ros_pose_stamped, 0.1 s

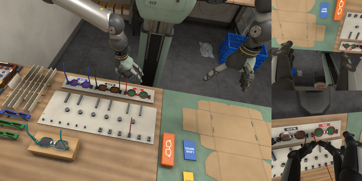R 386 -127 147, -9 17 -98, 2 99 17, 4, tips 0 -10 143, 23 79 145, 0 11 146, -23 78 144. L 486 291 327, 0 0 -100, 0 -100 0, 126, tips 0 76 145, 23 -74 147, 0 -74 147, -23 -74 147. Base. Camera 991 -34 815, -61 -4 -79, -16 98 8
right_pose: {position: {x: 0.3864, y: -0.1268, z: 0.1475}, orientation: {x: -0.007, y: -0.995, z: -0.084, w: 0.046}}
right_gripper: {position: 0.0036}
right_thumb: {thumb_x: 0.0000, thumb_y: -0.0102, thumb_z: 0.1429}
right_index: {index_x: 0.0230, index_y: 0.0785, index_z: 0.1448}
right_middle: {middle_x: 0.0000, middle_y: 0.0111, middle_z: 0.1463}
right_ring: {ring_x: -0.0230, ring_y: 0.0782, ring_z: 0.1444}
left_pose: {position: {x: 0.4861, y: 0.2906, z: 0.3270}, orientation: {x: -1.000, y: 0.000, z: 0.001, w: 0.000}}
left_gripper: {position: 0.1261}
left_thumb: {thumb_x: 0.0000, thumb_y: 0.0757, thumb_z: 0.1449}
left_index: {index_x: 0.0230, index_y: -0.0740, index_z: 0.1466}
left_middle: {middle_x: 0.0000, middle_y: -0.0740, middle_z: 0.1466}
left_ring: {ring_x: -0.0230, ring_y: -0.0740, ring_z: 0.1466}
base: {forward: 0.0000, left: 0.0000, turn_left: 0.000}

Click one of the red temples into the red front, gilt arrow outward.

right_pose: {position: {x: 0.3866, y: -0.1268, z: 0.1472}, orientation: {x: -0.007, y: -0.995, z: -0.084, w: 0.046}}
right_gripper: {position: 0.0101}
right_thumb: {thumb_x: 0.0000, thumb_y: -0.0129, thumb_z: 0.1430}
right_index: {index_x: 0.0230, index_y: 0.0800, index_z: 0.1441}
right_middle: {middle_x: 0.0000, middle_y: 0.0144, middle_z: 0.1463}
right_ring: {ring_x: -0.0230, ring_y: 0.0796, ring_z: 0.1437}
left_pose: {position: {x: 0.4862, y: 0.2906, z: 0.3268}, orientation: {x: -1.000, y: 0.000, z: 0.001, w: 0.000}}
base: {forward: -0.0001, left: 0.0001, turn_left: 0.000}
